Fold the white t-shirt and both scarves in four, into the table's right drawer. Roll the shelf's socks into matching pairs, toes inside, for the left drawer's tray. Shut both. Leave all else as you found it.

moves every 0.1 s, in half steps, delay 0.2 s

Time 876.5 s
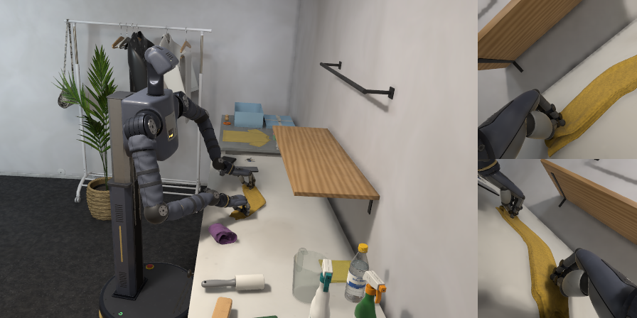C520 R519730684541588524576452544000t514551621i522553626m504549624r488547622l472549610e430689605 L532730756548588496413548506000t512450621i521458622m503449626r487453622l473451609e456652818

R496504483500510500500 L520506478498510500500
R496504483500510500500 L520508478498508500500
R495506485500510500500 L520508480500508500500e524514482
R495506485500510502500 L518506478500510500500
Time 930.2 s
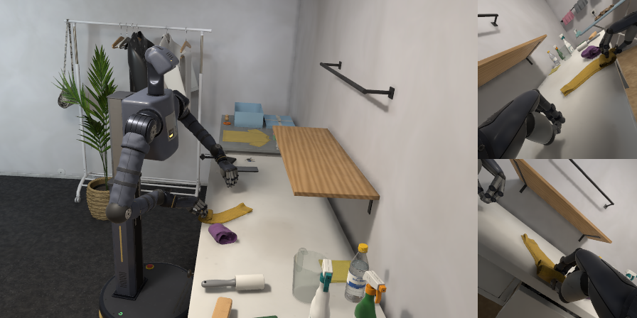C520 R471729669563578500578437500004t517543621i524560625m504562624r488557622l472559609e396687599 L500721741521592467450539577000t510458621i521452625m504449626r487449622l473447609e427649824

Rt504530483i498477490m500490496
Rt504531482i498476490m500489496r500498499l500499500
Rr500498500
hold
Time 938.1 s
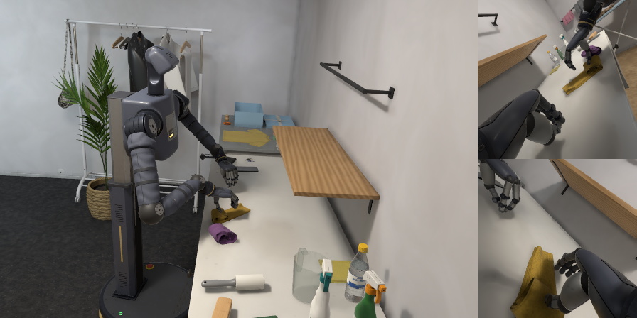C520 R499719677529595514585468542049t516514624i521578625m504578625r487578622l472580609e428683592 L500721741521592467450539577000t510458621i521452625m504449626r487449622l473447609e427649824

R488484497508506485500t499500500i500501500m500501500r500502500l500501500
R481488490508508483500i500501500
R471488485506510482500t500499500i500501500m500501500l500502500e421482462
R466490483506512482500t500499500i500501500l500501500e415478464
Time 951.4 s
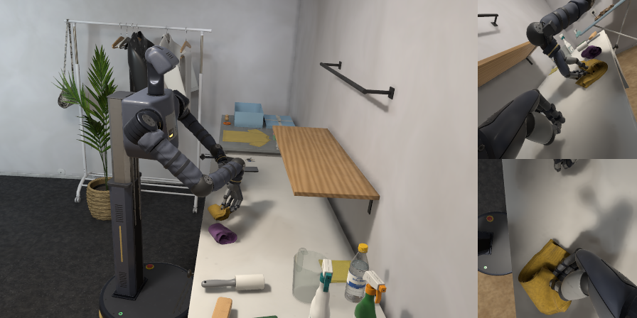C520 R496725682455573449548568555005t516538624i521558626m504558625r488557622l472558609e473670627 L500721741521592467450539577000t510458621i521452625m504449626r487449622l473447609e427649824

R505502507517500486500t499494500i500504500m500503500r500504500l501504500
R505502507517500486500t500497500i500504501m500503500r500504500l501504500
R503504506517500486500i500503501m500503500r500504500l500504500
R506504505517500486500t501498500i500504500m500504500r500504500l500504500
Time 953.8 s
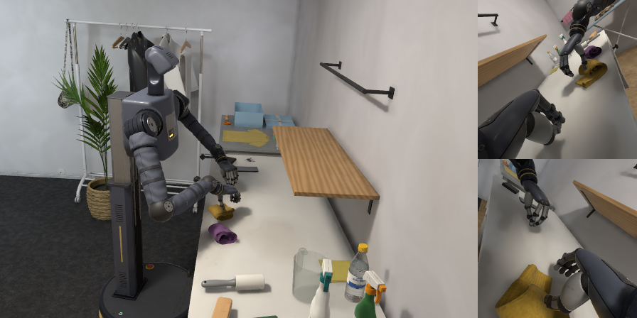C520 R500719687521595524562468572050t516513624i521578625m504578626r488578622l472580610e437680593 L500721741521592467450539577000t510458621i521452625m504449626r487449622l473447609e427650824

R494480495511508489500
R491486493511512489500i500502500r500501500l500502500
R485488485511514487500r500501500
R480490476511518487500t500499500m500501500r500501500
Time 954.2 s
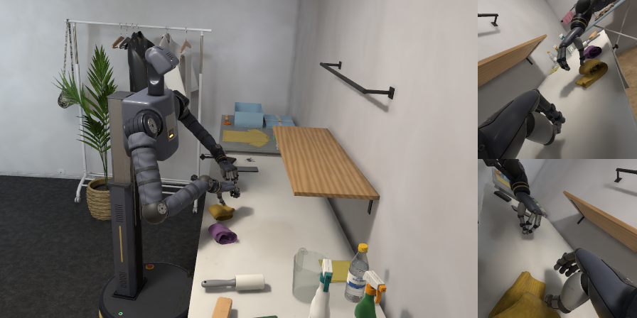C520 R499713686529590531563457565049t515515624i521579625m504579626r488579622l472581610e430682592 L500721741521592467450539577000t510458621i521452625m504449626r487449622l473447609e427649824

R477492470511518487500
R475494467511518487500m500501500r500501500l500501500
R475498469511518487500
R475500471511516487500t500499500i500501500m500501500r500502500
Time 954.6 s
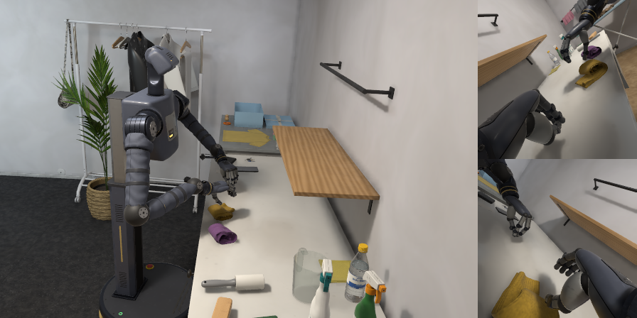C520 R495711679542584534565446553051t515514624i521580625m504580626r488580622l472582610e410685592 L500721741521592467450539577000t510458621i521452625m504449626r487449622l473447609e427649824

R476504474509510487500r500501500
R476508474507504489500t500498500i500502500m500501500r500501500l501501500
R478512474507500489500
R480512476507500489500m500501500r500501500
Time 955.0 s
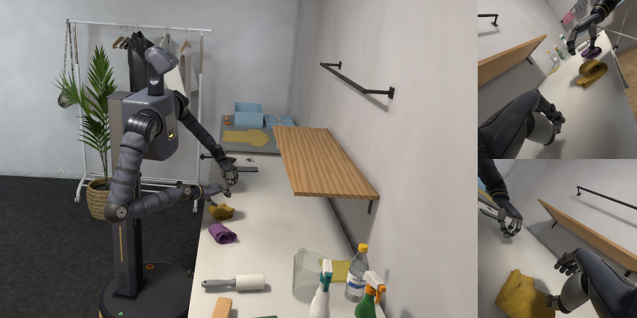C520 R490710673552577536564436544053t515513624i521581625m504581626r488581622l472583610e392684595 L500721741521592467450539577000t510458621i521452625m504449626r487449622l473447609e427649824

R478514476507500491500
R476518478507500491500m500501500r500501500l500501500
R476522478507500491500
R478522478507502491500
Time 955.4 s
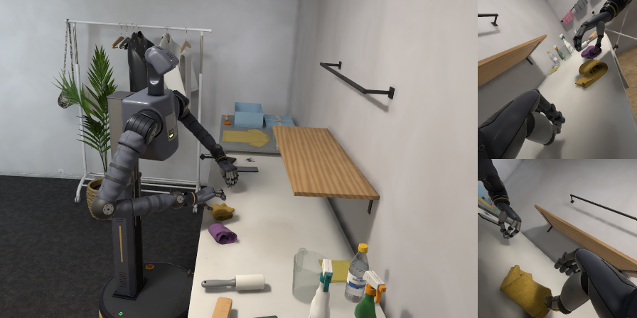C520 R485712667558570541558429540055t515512624i521582625m504581626r488582622l473584610e381681596 L500721741521592467450539577000t510458621i521452625m504449626r487449622l473447609e427649824

R487516487
R496508498500500498500
hold
hold
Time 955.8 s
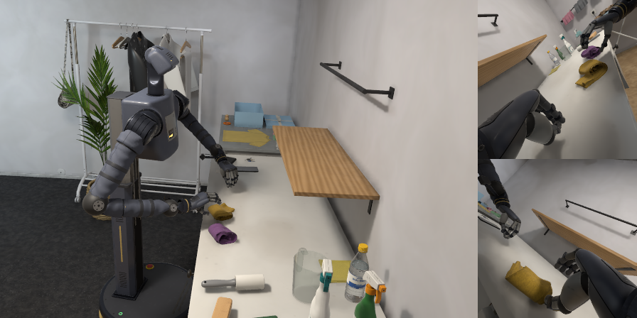C520 R481715664562566542555425538055t515512624i521582625m504582626r488582622l473585610e375679598 L500721741521592467450539577000t510458621i521452625m504449626r487449622l473447609e427649824

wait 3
R502502504
hold
hold
R496512518500504500500
R491520531500508500500
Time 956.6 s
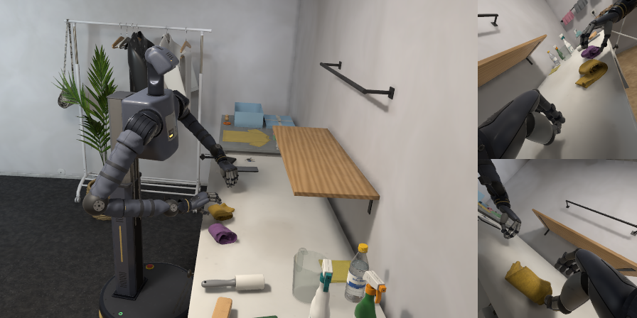C520 R482715664562566542554425538055t515512624i521582625m504582626r488582622l473585610e376679598 L500721741521592467450539577000t510458621i521452625m504449626r487449622l473447609e427649824

R491522535500508500500
R493520533500508500500
R495520530500508502500
R495520526500510502500
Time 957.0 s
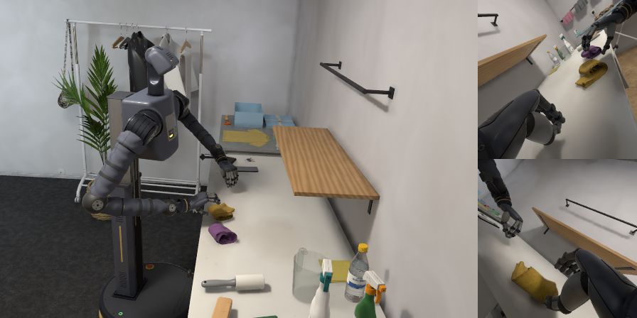C520 R480718670564566540556425535055t515512624i521582625m504582626r488582622l473585610e371683609 L500721741521592467450539577000t510458621i521452625m504449626r487449622l473447609e427649824

R496518522500510500500
R496516518500508500500l500499500
R499516514500506500500
R501516512500506500500t500501500i500499500m500499500r500498500l500498500
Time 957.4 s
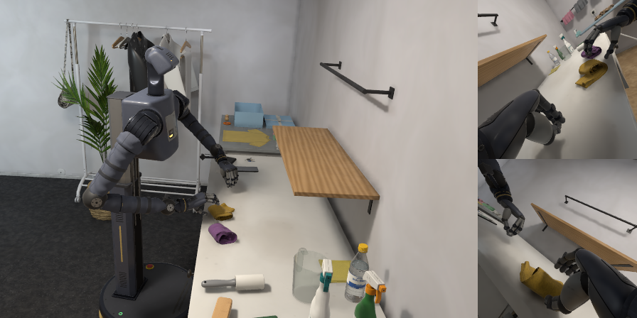C520 R479721674566566535559425531055t515512624i521582625m504582626r488582622l473585610e367684620 L500721741521592467450539577000t510458621i521452625m504449626r487449622l473447609e427649824

R505514509t501507500i499496500m500498500
R507512507t500503500m500496500r500497500
R508512505t501509499i500495499m500497499r500497500l500497500
R506512505t501519497i500490499m500493499r500496500l500495500
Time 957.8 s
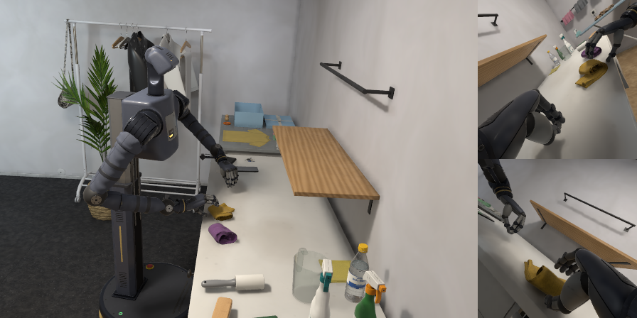C520 R480724676567566533559425529050t515515625i521579625m504581626r488581622l473583610e367685625 L500721741521592467450539577000t510458621i521452625m504449626r487449622l473447609e427649824

R504510502t500504500i500498500m500498500
R504508504t501512498i500492500m500495500r500496500l500496500
Rt499496501i500501500m500500501r500494500l500496500
R502506502t500496501i500498500m500496500r500496500l500498500
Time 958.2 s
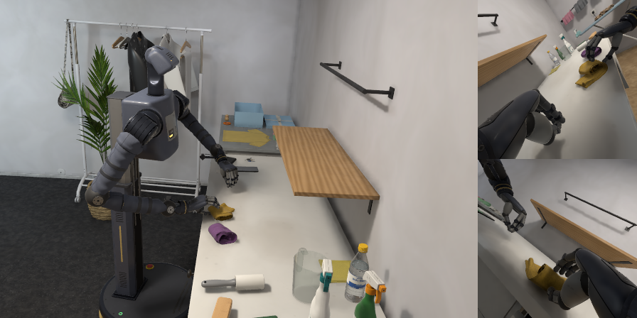C520 R481725676567566533559425529033t516527623i521573625m504575625r488577622l473578610e368686626 L500721741521592467450539577000t510458621i521452625m504449626r487449622l473447609e427649824

R502508502t500499501i500499500m500499500r500493500l500493500
R502508502t501512497i500493499m500496499
R502508504t502527492i500486497m500493498
Rt499499501i500499501m500497500
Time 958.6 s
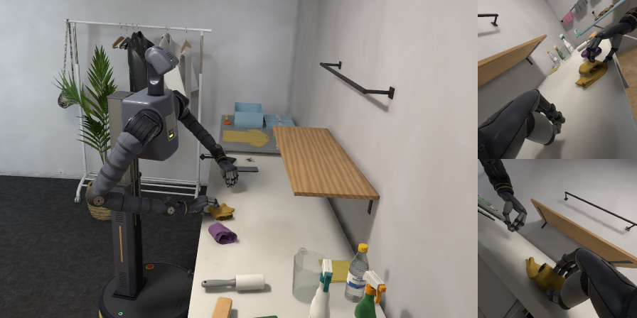C520 R481726676567566533560425529031t515526624i521570625m504572625r488570622l472573610e368686626 L500721741521592467450539577000t510458621i521452625m504449626r487449622l473447609e427649824

R502506502t499493502i500503501m500500501r500498500l500498500
R502506502t501505499i500495499m500497500r500496500l500496500
R504508504t503527489i499484495m500492498r500496500l500496500
R504508504t504534483i499480493m500489496
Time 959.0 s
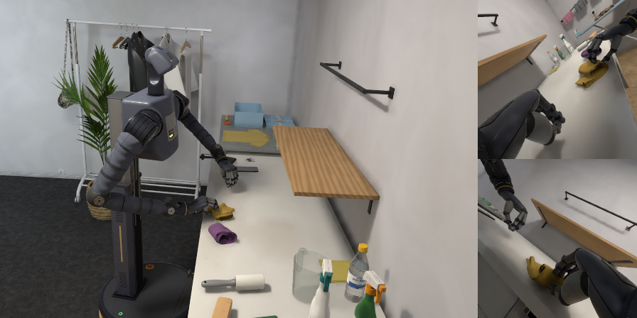C520 R482727676567566533559425529022t515531623i521567625m504569625r488567622l472569610e369686626 L500721741521592467450539577000t510458621i521452625m504449626r487449622l473447609e427649824

R502508504t504528485i499482494m500490497r500497500l500497499
R502508502r500497500l500497499
R502508502t504525486i500480493r500497500
Rt504527485i500479492m501490496r500496500l500497500
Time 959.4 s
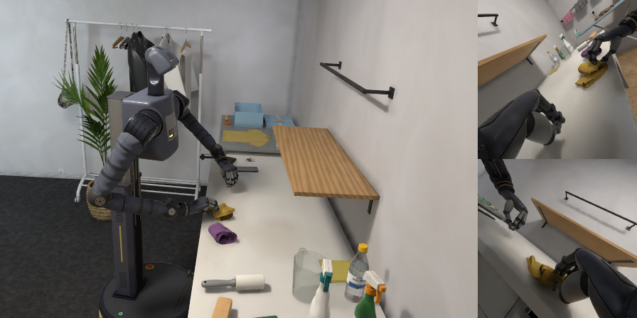C520 R482728677567566533559425529005t516544620i520563625m504564624r488563622l472564609e369687627 L500721741521592467450539577000t510458621i521452625m504449626r487449622l473447609e427649824

R502508504m501489496
R504508504i497479491l500497500
Rt503528484i497478491r500497499
R502506502m500489496
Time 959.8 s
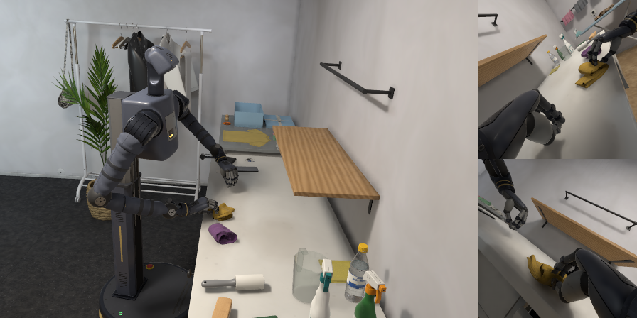C520 R482728677567566533559425529004t517544621i523562625m504564625r487560622l472561609e370687627 L500721741521592467450539577000t510458621i521452625m504449626r487449622l473447609e427649824

hold
Ri497477491m500488496l500499500
hold
Rt504529483m501488495r500498500
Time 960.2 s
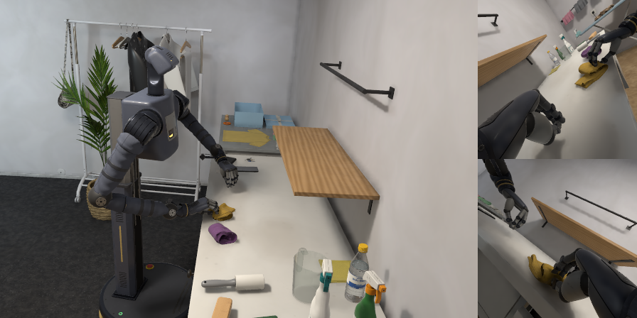C520 R483729677567566533559425529004t517544621i523562625m503563625r487559622l472559609e370687627 L500721741521592467450539577000t510458621i521452625m504449626r487449622l473447609e427649824

Ri497477491m501488495r500497500l500499500
hold
Ri499476490
Rt505529483m501488495
hold
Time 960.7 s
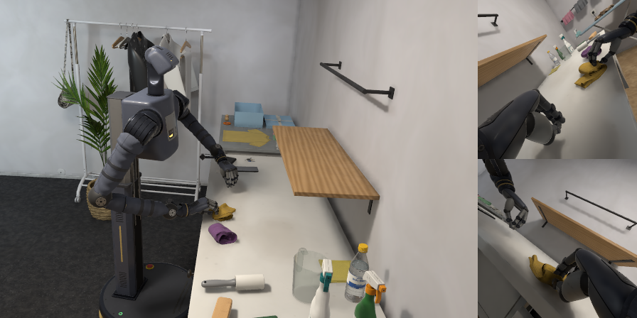C520 R483729677567566533559425529003t515545621i518563626m503563625r487557622l472558609e370687627 L500721741521592467450539577000t510458621i521452625m504449626r487449622l473447609e427649824

Rl500499500
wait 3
Rt504530483
R500504502498500502500
R494502497497498506500i498475490m501487495r500498499
R488500495495498510500
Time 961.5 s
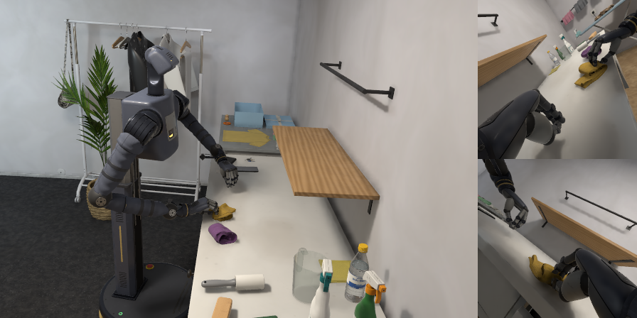C520 R483729677567566533559425529003t517545621i522563626m504563625r487557622l472557609e370687627 L500721741521592467450539577000t510458621i521452625m504449626r487449622l473447609e427649824

R487498491495496510500
R487496491495496510500t503531481i496475489r500498500l500499500
R489496491495496512500
R491494493493496511500
